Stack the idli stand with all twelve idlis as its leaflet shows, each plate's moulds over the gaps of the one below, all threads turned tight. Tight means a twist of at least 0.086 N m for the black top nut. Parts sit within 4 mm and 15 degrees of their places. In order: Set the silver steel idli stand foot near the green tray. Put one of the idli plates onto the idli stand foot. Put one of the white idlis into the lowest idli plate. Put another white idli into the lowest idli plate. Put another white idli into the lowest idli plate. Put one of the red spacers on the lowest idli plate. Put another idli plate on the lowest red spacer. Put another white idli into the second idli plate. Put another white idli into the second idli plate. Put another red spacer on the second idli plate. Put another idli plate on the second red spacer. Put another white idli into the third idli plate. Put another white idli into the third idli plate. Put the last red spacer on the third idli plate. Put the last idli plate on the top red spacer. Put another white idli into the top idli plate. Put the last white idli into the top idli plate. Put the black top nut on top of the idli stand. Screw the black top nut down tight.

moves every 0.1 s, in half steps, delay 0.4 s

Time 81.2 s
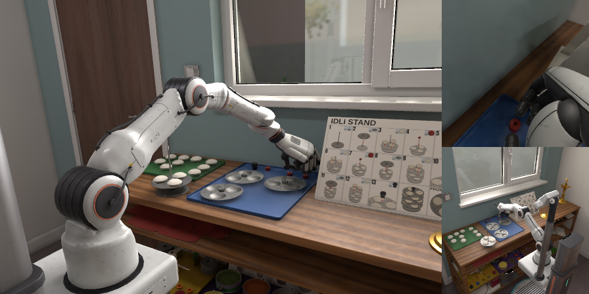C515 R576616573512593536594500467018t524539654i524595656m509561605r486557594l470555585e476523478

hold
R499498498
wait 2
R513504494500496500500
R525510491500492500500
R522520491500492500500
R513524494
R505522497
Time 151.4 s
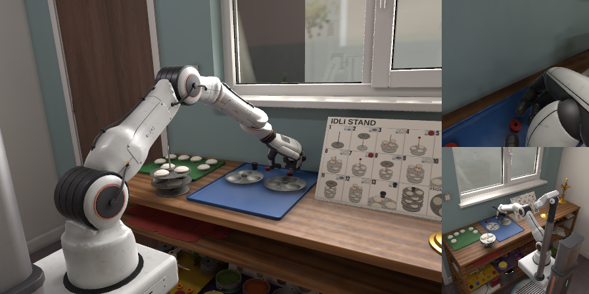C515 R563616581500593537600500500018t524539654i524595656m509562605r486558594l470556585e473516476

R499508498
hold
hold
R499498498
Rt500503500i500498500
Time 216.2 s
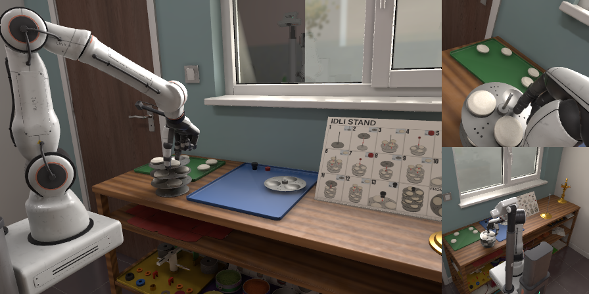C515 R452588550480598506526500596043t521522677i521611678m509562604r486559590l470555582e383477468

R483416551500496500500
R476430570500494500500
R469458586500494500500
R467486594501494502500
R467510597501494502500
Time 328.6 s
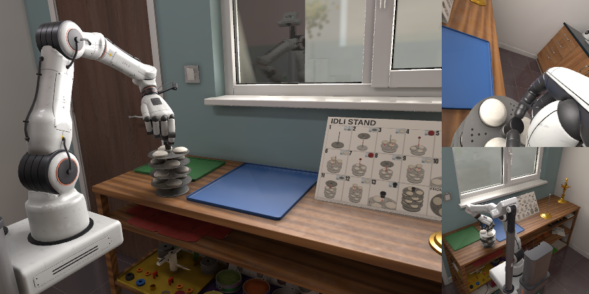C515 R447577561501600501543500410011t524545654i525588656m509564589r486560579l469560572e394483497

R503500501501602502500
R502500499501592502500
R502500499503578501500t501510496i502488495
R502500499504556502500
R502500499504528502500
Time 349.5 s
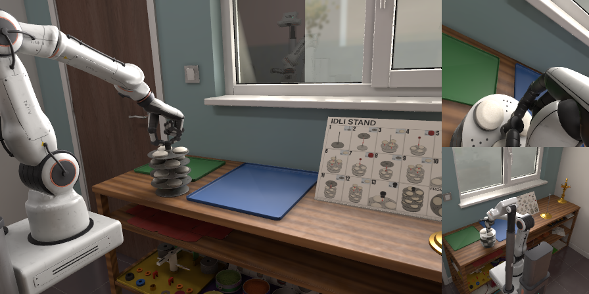C515 R447578560499600500578501562010t525545654i525588657m509564589r485561579l469560573e373479452

R499500498498594501500
R497500499497604499500
R497500499497606499500t500509497
R498500501497604502500
R498500501497606502500t500508497i501491496
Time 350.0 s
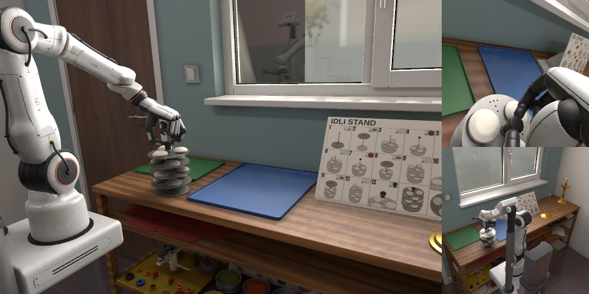C515 R447578560499600501600501507010t525544654i525588657m509564589r485561579l469560573e380478461

R498500501497606502500
R498500501499606503500
R498500501499606503500t501507497
R498500501499606503500i502492496
R501500502499606503500
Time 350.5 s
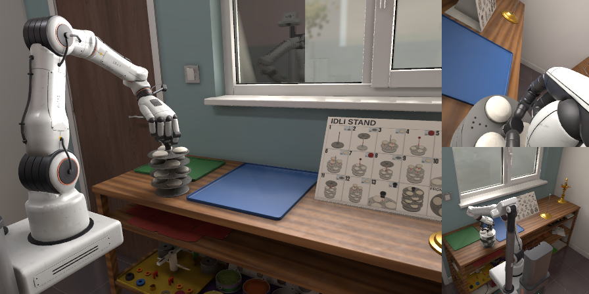C515 R447578560501600501560500420011t524544654i525588657m509564589r485561579l469559573e390481490

R501500502501604502500
R502500499501602502500i501491496
R502500499502600503500t501508497i501490495
R502498499504588502500t501509497
R501498497503568501500
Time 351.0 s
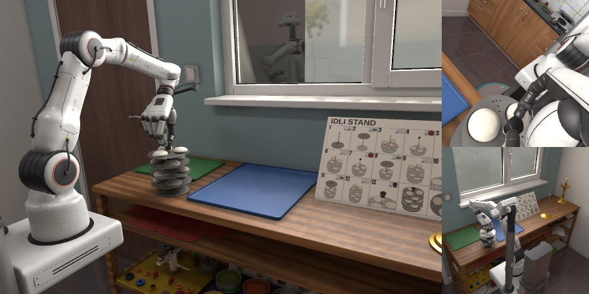C515 R447578561501600499464500407011t525544654i525588657m509564589r485561579l469559573e404489506

R501498497503540501500i502489496
Rt501510497
hold
Ri502490495
Rt501507497i502492496
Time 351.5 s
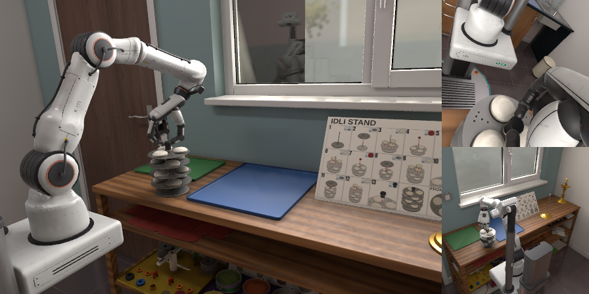C515 R447578561501600498408500461011t525544654i525588656m509564589r485561579l469559573e411489502

Rt500503499i500497499
Rt500499500i499500500
Rt500498500i499501500
Rt500498500i500502500
Rt500497500i500502500
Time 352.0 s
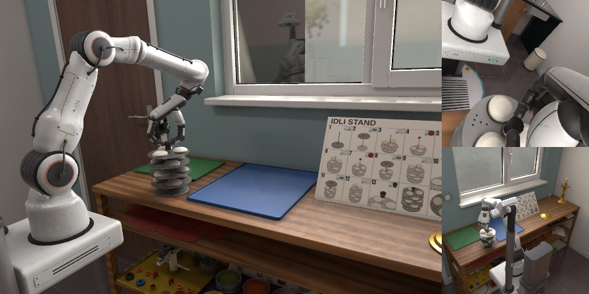C515 R447578561500600499404500471011t524544654i525588657m509564589r485561579l469559573e411489500

Rt500496500i500504500
Rt500498500
Rm500499503r500499502l500499502
R499498498m500499508r500498506l501497504
R499498498500498500500m500499508r501495507l501496506
R499498498500476500500m500500509r501498508l500499505
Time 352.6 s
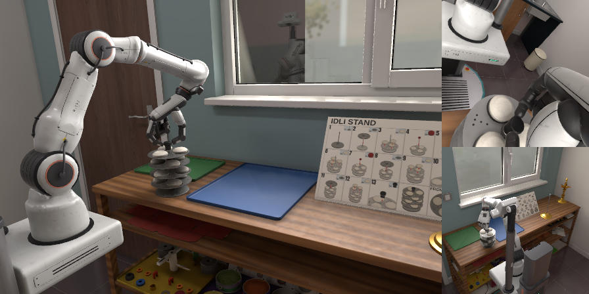C515 R447578561500600499404500471017t524540654i525592657m509564589r485561579l469559573e411489500

R498498497500450500500m500499508r500500505l500500505
R498500497500426500500m500499507r499501505l501501504
R499500498500408500500
R497500499497398499500i500500499r500500503l501500502
R496500498496396498500l500499502
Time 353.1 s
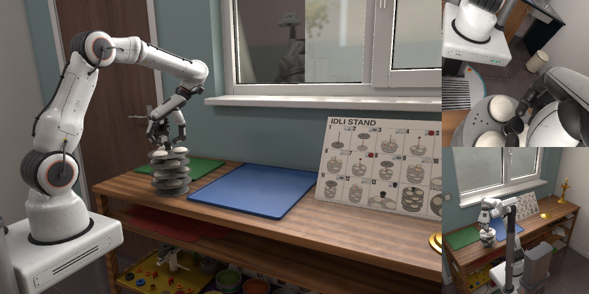C515 R447578561500600500407500464018t524539654i525594657m509563598r486557587l469556579e411489501

R498500497498394497500
R500498496499394498500
R501498494497396499500
R501498494498394497500
R500496496499392498500
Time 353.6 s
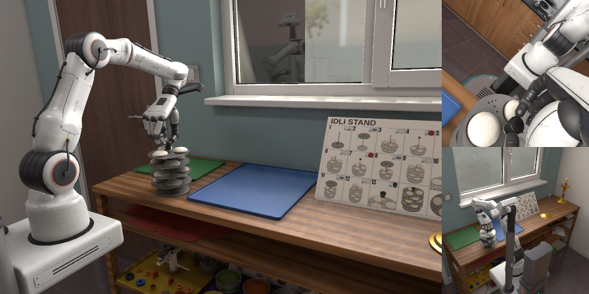C515 R447578561499600501456500410017t524539654i525594656m509562605r486558593l470556583e404489506

R500496496499396498500
R502496496501394497500
R502498496502396499500
R500496496502396499500
R500498496502398499500
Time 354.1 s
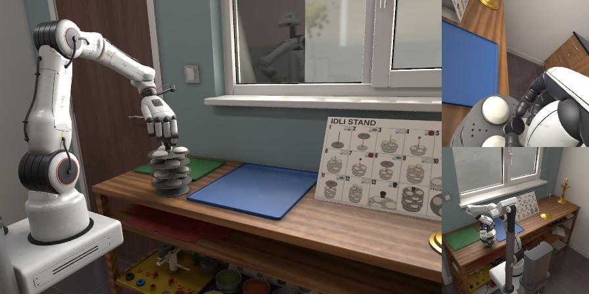C515 R447578560499600500560500420017t524539654i525594656m509562605r486558593l469556584e391481491

R501498497503412498500
R501498497504430500500
R501498497503440501500
R501498497503444501500
R502498499504452500500
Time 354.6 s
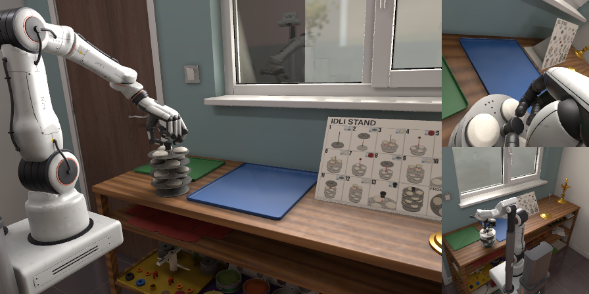C515 R447578560499600498600501506017t524539654i525594656m509562605r486558593l469556584e381477463

R502496499504460500500
R499498498503464501500
R500498500503464501500
R502498499503464501500
R502498499503464501500
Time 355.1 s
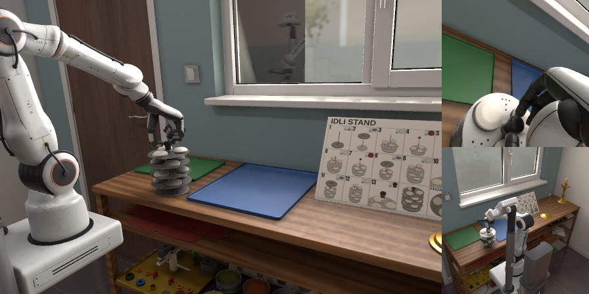C515 R447578560500600498580501560017t524539654i525594656m509562605r486558593l469556584e374479453

R502500499501464502500
R502500499501462502500
R500500500501462502500
R501498502503462501500
R503498501501462502500
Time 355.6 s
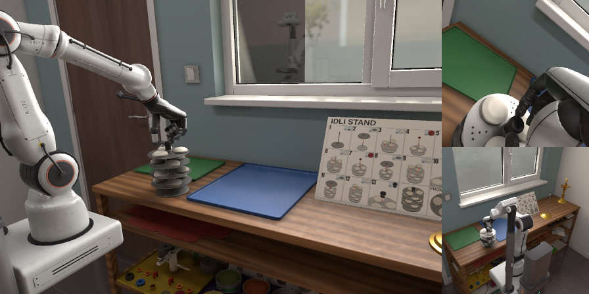C515 R448578560500600499558501582017t524539654i525594656m509562605r486558593l469556584e371479454

R502498499501456502500
R500498500501448502500
R500500500501442502500
R502500499499436503500
R502500499499426503500
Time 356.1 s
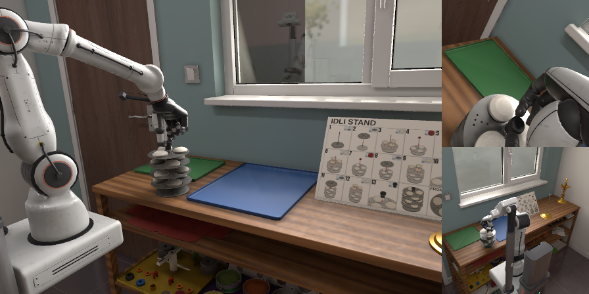C515 R448578560501600499522501598017t524539654i525594656m509562605r486558593l469556584e375478460

R503500501499418503500
R501500502498422504500
R500500500498434504500
R499502498498460504500
R501502497498484504500
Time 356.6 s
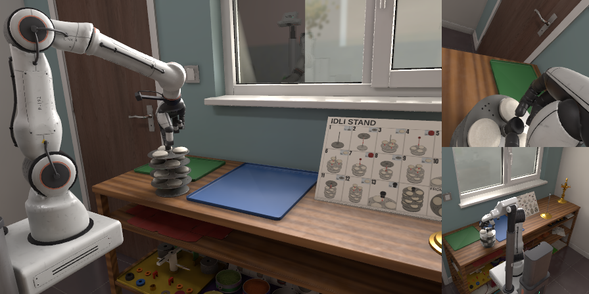C515 R448577560502600500464501593017t524539654i525594656m509562605r486558593l469556584e387478471

hold
hold
R499498498t500502500i500499500
Rt500505500i500496500
hold
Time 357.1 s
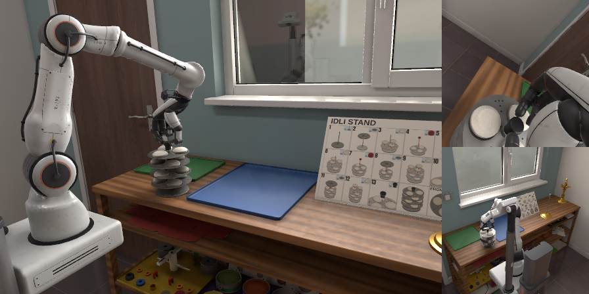C515 R448578561500600500424500565017t524539654i525594656m509562605r486558593l469556584e400480481

Ri500495500
Rt500497500i500495500
Rt500499499i500499499
Rt501507497i502493496m500500497r500500497l501500498
Rt502515494i503486493m500499495r500500496l501501496
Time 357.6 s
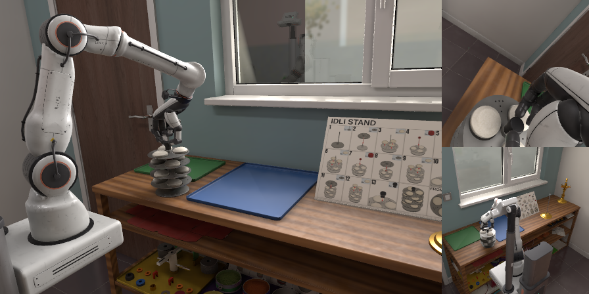C515 R448578561500600500424500565013t524543654i525592656m509562605r486558593l469556584e400480482

R501500497500502500500t502517494i503483492r500500496
R501498497500520500500m500500495r500500496l501501496
R501500497499546498500t502518493i503482491m500500495r500500496l501501497
R498500497501570497500i503481491m500500496r500501496l501501497
R498500497502584499500m500500496r500501496l500501497
R498500497502582499500m500500496r500501496l500501497
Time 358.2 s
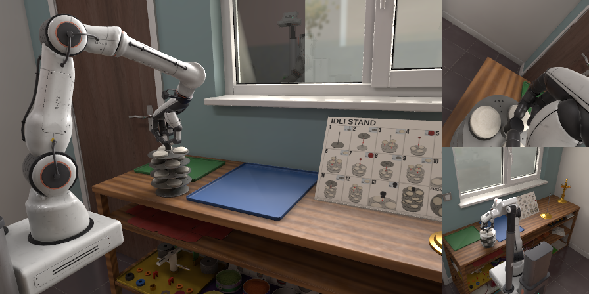C515 R448578561499600500424500565009t524544653i525589656m509561601r486558590l470557581e400480482

R498502497502572499500
R498502497502566496500i503482491m500501497r499501497l500501497
R498502497501560497500
R498502497501552497500t502517493m500502498r499502498
R498502497501542497500
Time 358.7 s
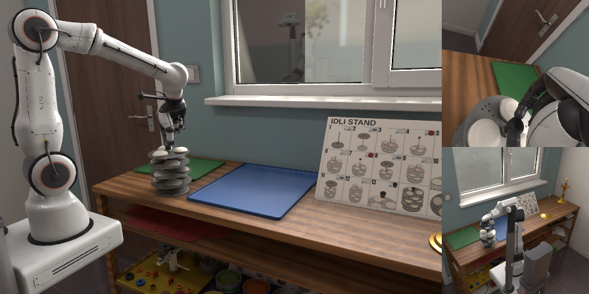C515 R448577560499600499477501597009t524545654i525589656m509561594r486558584l470558575e385477470

R498502497501538497500
R498504497499538498500
R498504497499538498500
R498504497500538500500
R498504497500536500500t502516493i503483492m500501499r500501499
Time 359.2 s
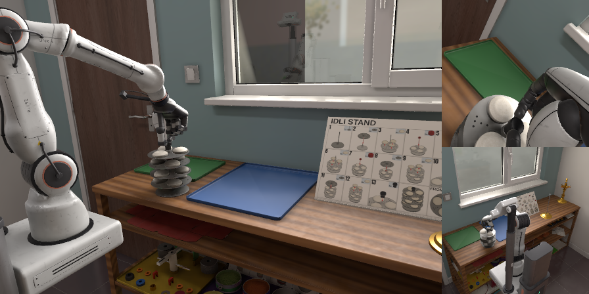C515 R448577560499600499529501596010t524545654i525589656m509563590r485560580l469559573e374478459

R498504497499536498500
R498504497499538498500
R498504497500536500500
R500504496498538501500
R498504497497544499500
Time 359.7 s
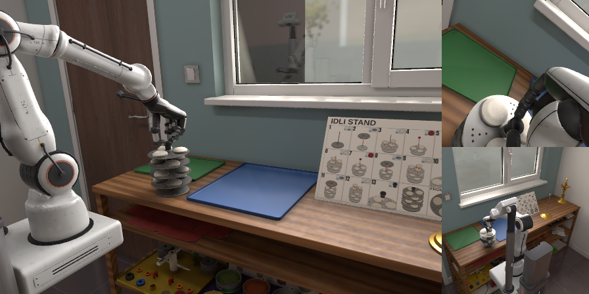C515 R447577560499600500561500579010t524545654i525589656m509564590r485561580l469559573e371479454

R499504498497552499500
R501502497499556498500
R499502498499562498500
R499502498498578501500
R499502498498588501500
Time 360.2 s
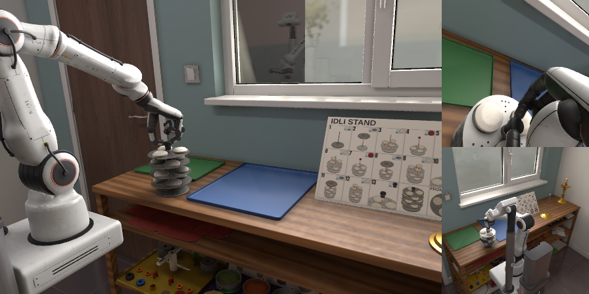C515 R447577560500600500586500552010t524545654i525589656m509564589r486561580l469559572e374479453

R499502498498576501500t502515493i503484492
R499502498498560501500
R499502498497552502500
R500502500497552502500
R500502500498552501500
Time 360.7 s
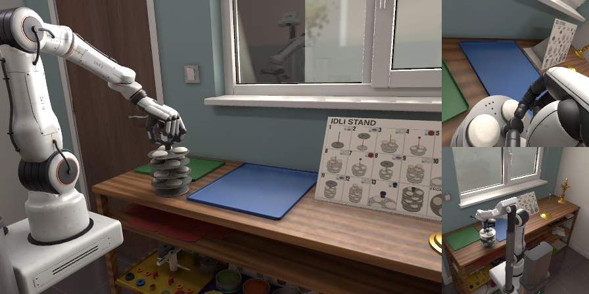C515 R447577560500600501599500488010t524545654i525588657m509564589r486561580l469559572e382477466

R499502498498552501500
R499502498499552503500
R498502501499552503500
R498502501500552500500
R497502499500550500500
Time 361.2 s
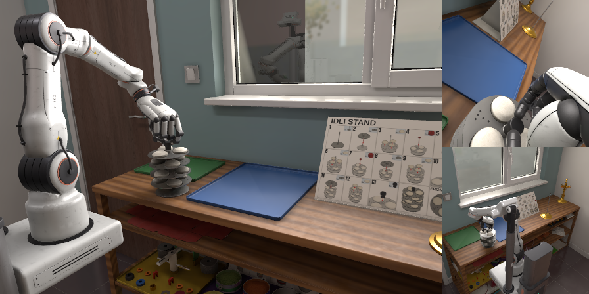C515 R447577560501600500580499440011t523545654i525588656m509564589r486561580l469559572e387479483

R497502499499542503500
R498502501499532503500
hold
R497502499
hold
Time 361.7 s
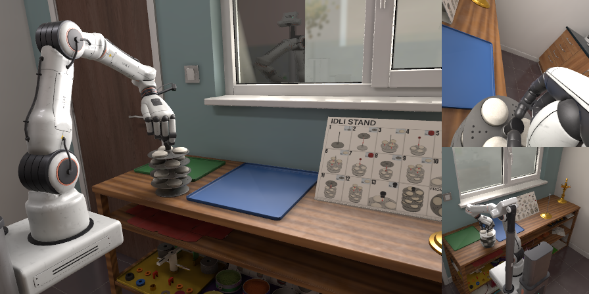C515 R447578561501600500543499410010t523545654i525588656m509564589r486561580l469559572e393483496

Rt505515494
R497502499501504502500
R497502499500510500500
R497502499500514500500
R498502501501520502500
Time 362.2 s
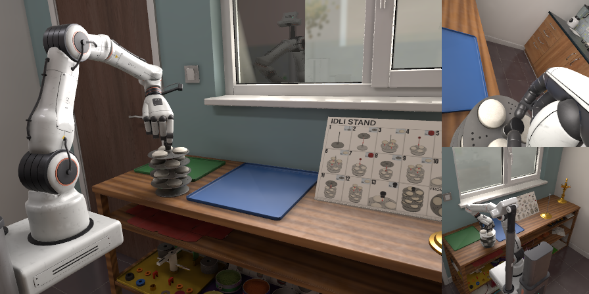C515 R447578561500600499530499405010t522545654i525588656m509564589r486561580l469559572e395484499

R498502501501524502500
R498502501500520500500
R498502501500514500500
R498502501500508500500
hold
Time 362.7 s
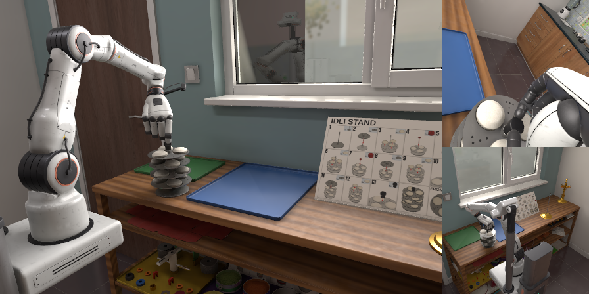C515 R447578561500600500518500402010t523545654i525588656m509564589r486561580l469559572e396485500

hold
R498502501501508502500
R498502501501514502500
R498502501500520500500
R498502501500524500500
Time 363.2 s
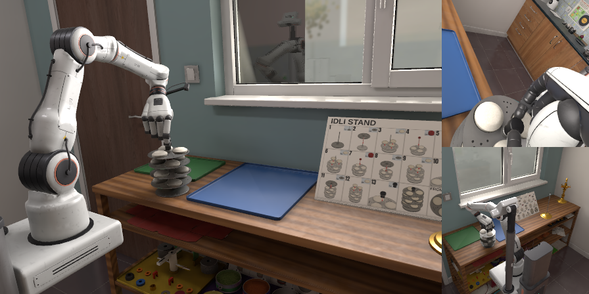C515 R447578561500600499510499400010t523545654i525588656m509564589r486561580l469559572e398486502

R498502501500522500500
R498502501500516500500
R498502501501510502500t506515494i502485493
hold
hold
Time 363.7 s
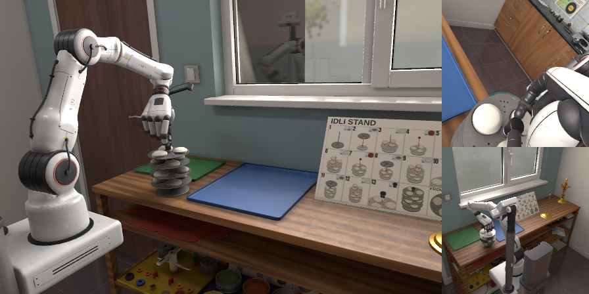C515 R447578561500600499495499400010t522545654i525588656m509564589r486561580l469559572e400487504

R498502501500508500500
R498502501500514500500
R498502501500520500500
R498502501500524500500
R498502501500522500500
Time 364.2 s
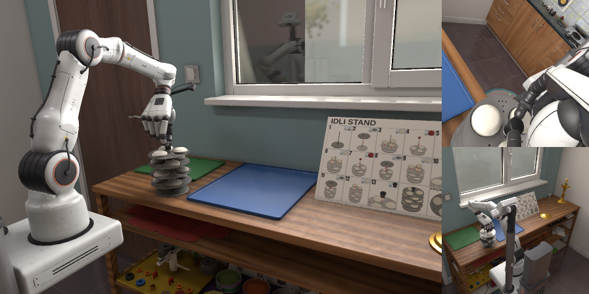C515 R447578561500600500489500401010t523545654i525589656m509564589r486561580l469559572e401488505

R498502501501518502500
hold
R500502500500504500500
hold
hold
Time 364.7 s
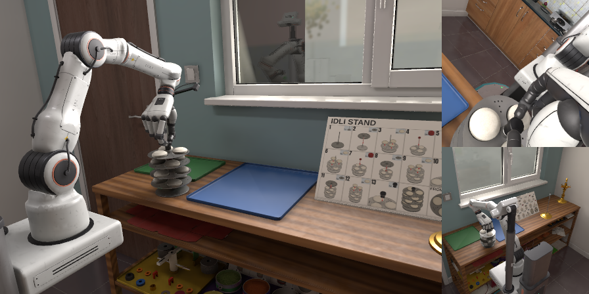C515 R447578561500600499472499404010t523545654i525588656m509564589r486561580l469559572e403489506

R500502500501508502500
R500502500501514502500
R500502500500520500500
R500502500500524500500t507515493
R501502502500522500500
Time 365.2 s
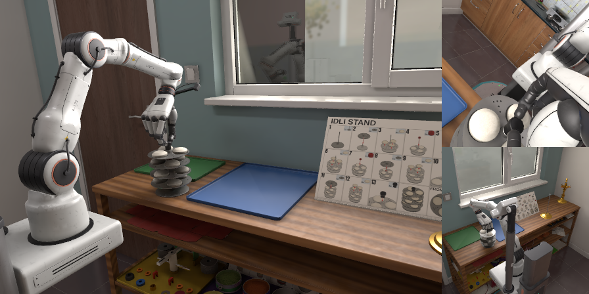C515 R447578561500600499469499405010t523545654i525588656m509564589r486561580l469559572e403489506

R503502501500518500500
hold
hold
Rt505511496i502488495
Rt502504499i501496499
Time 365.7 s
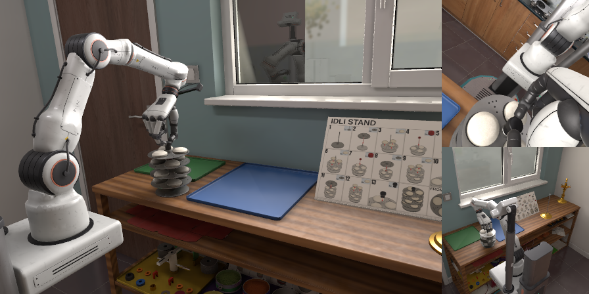C515 R447578561500600499453499412010t523545654i525589656m509564589r486561580l469559572e406490507

Rt500499500i500501500
Rt500498500
Rt500497500i499502500
Rt500497500i500502500
Rt500494500i499506500m500499502r500499502l500499502
Rt500490502i499512500m500499508r500500505l500499504
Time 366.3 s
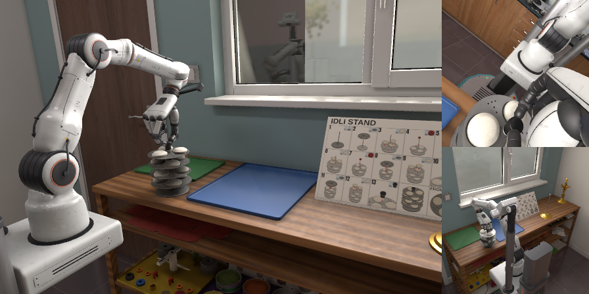C515 R447578561500600499451499413010t523545654i525589657m509564589r486561580l469559572e406490507

Rt500490503i498511502m500499508r500498505l500498504
Ri499505502m500500509r500496506l501498508
Rm500499508r500497506l501498506
Rm500499507r500498505l500501504
R498496497r500500503l501500503
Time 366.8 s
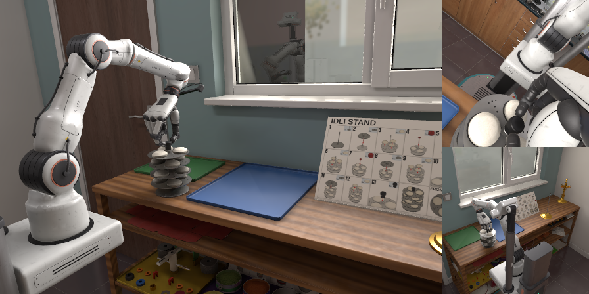C515 R447578561500600499450499413019t523539654i524595657m509564590r486560581l469559574e406490507

R498482497r500500503
R495466496
R472452494r500501502l500499501
R446448489
R419456485
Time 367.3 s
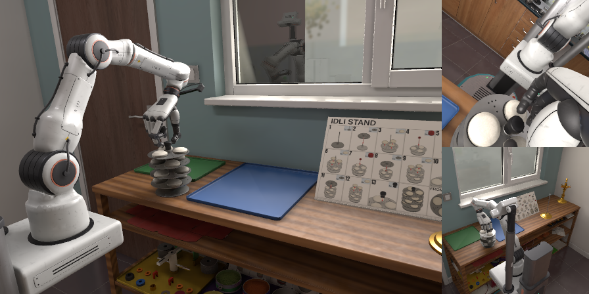C515 R447578561500600499450499413030t523530657i523603659m509562605r486556591l469557583e406490507

R406470482
R402476480
R407478481
R431484485
R456490490
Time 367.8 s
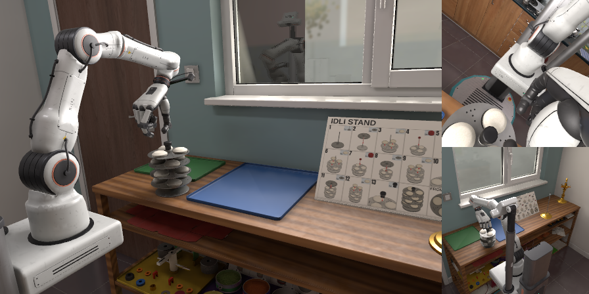C515 R436567559501600500450500413030t523530657i523602659m509562605r486557594l469555585e400486500

R478496495
R493498497
hold
hold
hold
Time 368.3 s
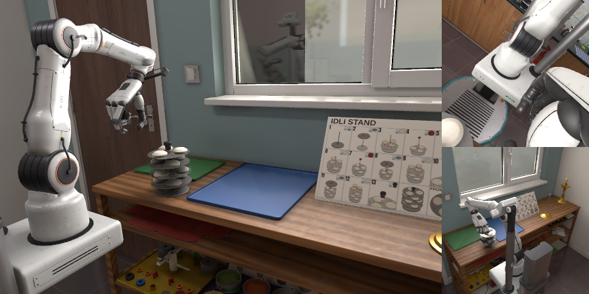C515 R417562556502600500451501413030t523530657i523602659m509562605r486557594l469555585e391481491

hold
hold
hold
hold
hold
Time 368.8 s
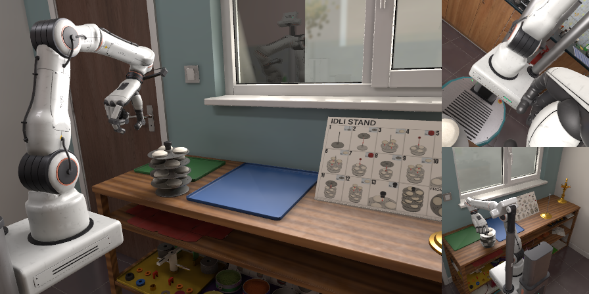C515 R415561555500600499450500413030t523530657i523602659m509562605r486557594l469555585e391481491

hold
hold
hold
hold
hold
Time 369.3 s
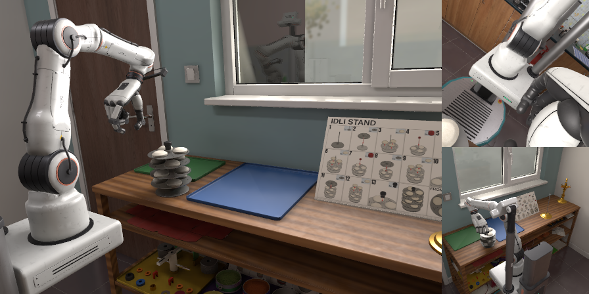C515 R415561555500600499450499413030t523530657i523602659m509562605r486557594l469555585e391481491

done
